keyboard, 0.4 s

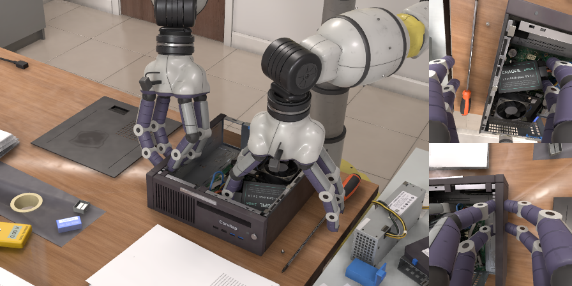R -74 849 1223, -1 93 -37, -84 19 50, 10, tips 30 -18 233, 29 18 232, -29 21 233, -29 -7 232. L 167 881 1114, 4 100 6, -94 2 33, 202, tips 29 115 235, 29 -115 234, -29 -116 235, -29 115 235. Camera 930, 1 55 84, 100 -2 0

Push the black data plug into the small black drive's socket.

R> x10 L> a1 f2 w2
